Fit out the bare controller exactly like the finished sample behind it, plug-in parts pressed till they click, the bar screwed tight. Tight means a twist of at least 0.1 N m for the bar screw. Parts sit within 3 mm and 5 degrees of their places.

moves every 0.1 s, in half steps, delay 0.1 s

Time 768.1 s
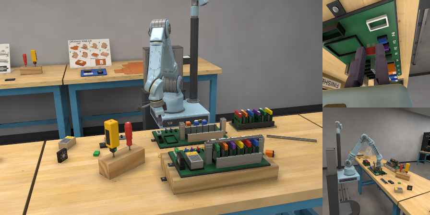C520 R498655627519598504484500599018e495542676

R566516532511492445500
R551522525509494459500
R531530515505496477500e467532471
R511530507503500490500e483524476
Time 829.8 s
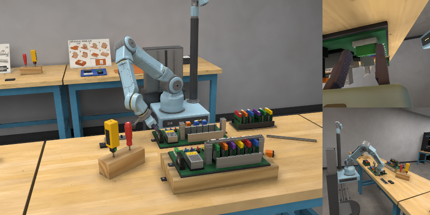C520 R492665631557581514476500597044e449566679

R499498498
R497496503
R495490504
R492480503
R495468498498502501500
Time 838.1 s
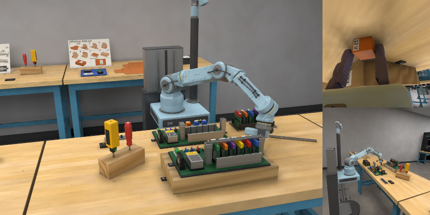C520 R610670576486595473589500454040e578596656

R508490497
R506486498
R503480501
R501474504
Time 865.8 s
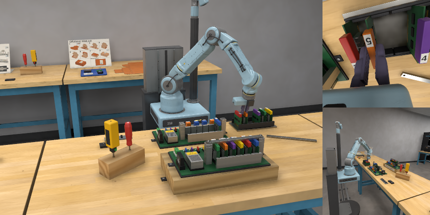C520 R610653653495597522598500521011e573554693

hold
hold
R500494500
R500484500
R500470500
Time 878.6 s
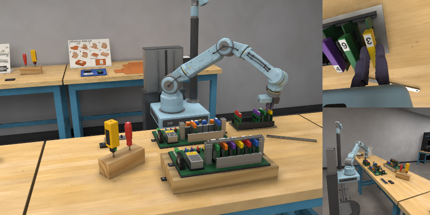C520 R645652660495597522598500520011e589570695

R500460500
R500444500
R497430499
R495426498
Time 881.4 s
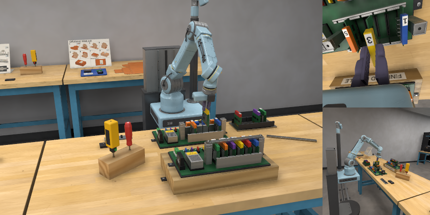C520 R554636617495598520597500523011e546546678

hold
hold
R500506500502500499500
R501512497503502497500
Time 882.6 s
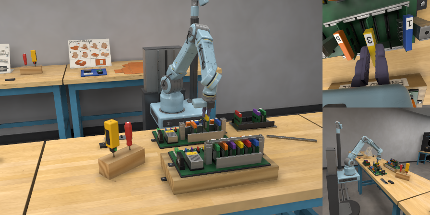C520 R554643617497598521598498522011e547549674

hold
R500510500e510506499
R500522500
R500526500
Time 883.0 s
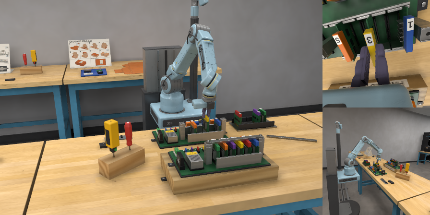C520 R554644617497598521597498522011e548549674

R500522500
R500518500
R500516500
R500512500
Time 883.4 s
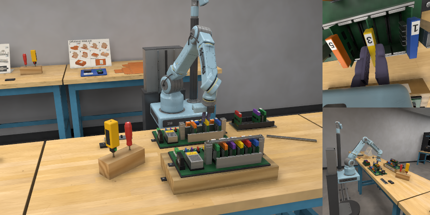C520 R554649617497598522597499522011e549551672

R502510499
R502512499
R502512499
R500514500
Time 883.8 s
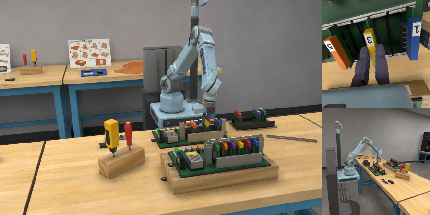C520 R554650617496598521598499522011e550552672

R500516500
R500516500
R502516499
R501518497
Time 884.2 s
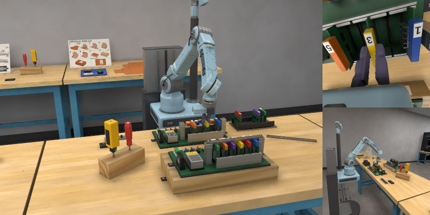C520 R554651617496598521598499522011e550552671

R501522497
hold
R501520497
R501514497
R501506497
hold
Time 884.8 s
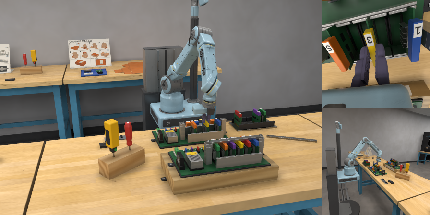C520 R554651617496598521598499522011e550552671

hold
R500500500500500500500
hold
hold
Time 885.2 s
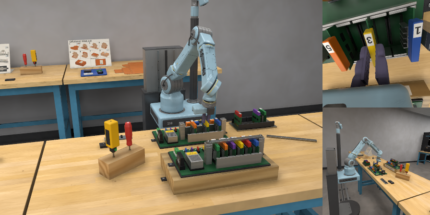C520 R554651617496598521598499522011e550552671

hold
R499500498500500500510
R500500500500500500509
hold
R500500500
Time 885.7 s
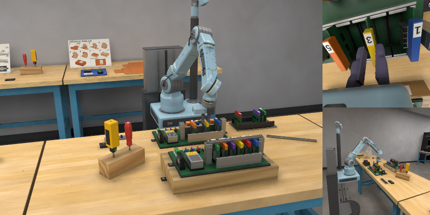C520 R554651617496598521598499522020e550552671

hold
R502500499
R506498500
R508484497
R505470496
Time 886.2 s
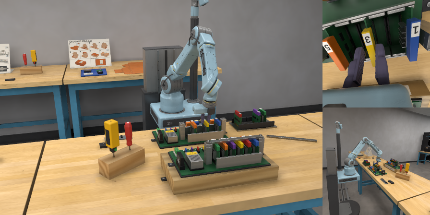C520 R555650617496598521598499522020e550552672

R517466505
R535468522
R555468536501500502500
R567470546
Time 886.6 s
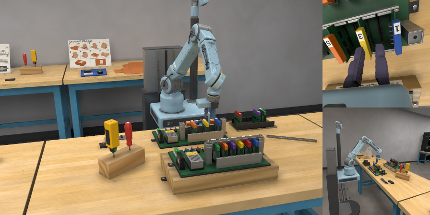C520 R560643620496598521598499522020e550549676

R577480551499500503500
R580490553
R582498554
R580502555
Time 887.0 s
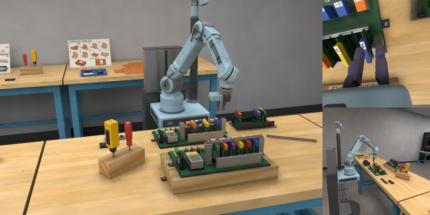C520 R577639631495598520598501522020e554546685

R578504553
R577506550499502498500e532506531
R568512544
R556514540
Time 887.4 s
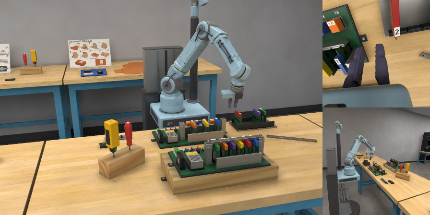C520 R594640643495598520598500521020e561547691

R542514530
R530510519
R516506509
hold
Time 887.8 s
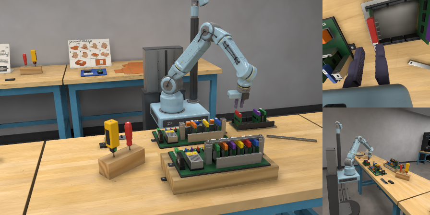C520 R602643649495598520598500521020e565549694

hold
R500500500
hold
R503510501
R504524505
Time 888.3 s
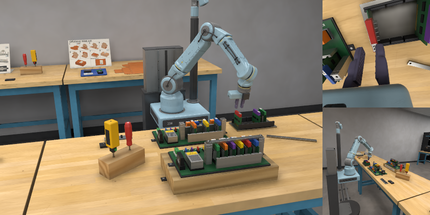C520 R603643649496598520598500521020e566549694

R503534508
R499538509
R498534507
R499526504
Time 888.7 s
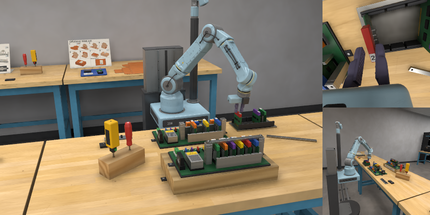C520 R603650650496598520598500521020e568551693

R497516503
R494508500
hold
hold
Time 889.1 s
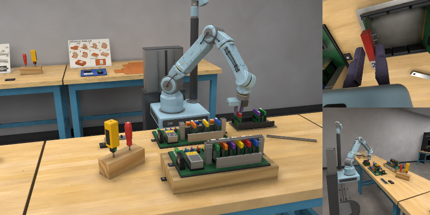C520 R602653651496598521598500521020e569552693

R500502500500500500480
hold
R500500500
hold
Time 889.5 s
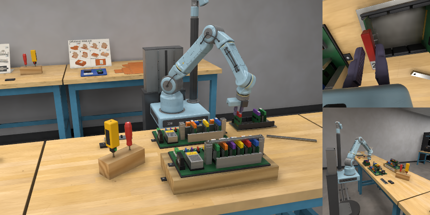C520 R602653651496598521598500521020e569552692

hold
hold
hold
hold
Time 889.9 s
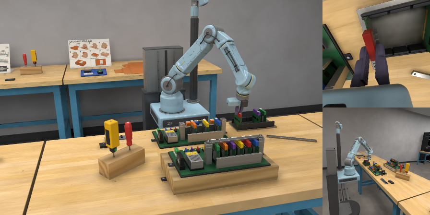C520 R602653651495598520598500521011e569552693

R502500499
hold
hold
R502494499
R502484499
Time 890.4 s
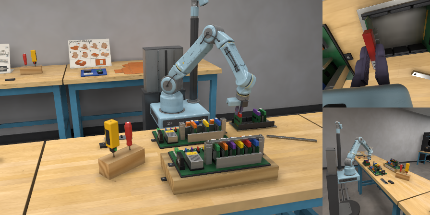C520 R602653651495598520598501521011e569552693

R503470501
R503458501502502499500
R503444501502510499500
R502434499501522497500
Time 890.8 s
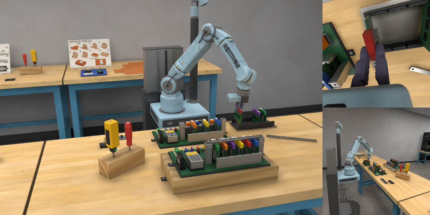C520 R602646651495598521598501520011e567550694

R497430499499540498500
R494436494500556500500
R485450486500562500500
R474464479500562500500e484486516
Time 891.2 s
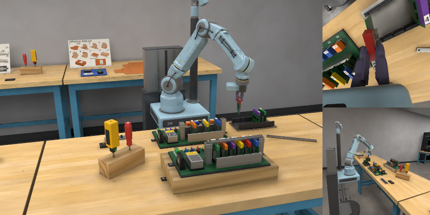C520 R602633650502598521600500492011e561544698

R468476475500562500500e486488513
R466484476500560500500
R465492472500560500500
R464494470500562500500
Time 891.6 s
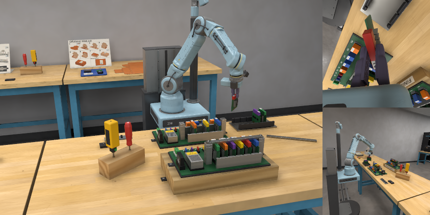C520 R595627645511598518585500448011e557541701

R465496472500562500500
R463498473498562501500
R463500473498562501500
R465500472500562500500
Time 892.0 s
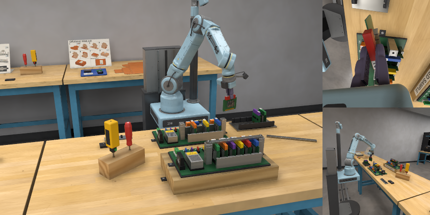C520 R586627638519598510546500411011e555540702

R464500470500562500500
R462500471500562500500e511504507
R463500473500560500500
R463500473498560501500
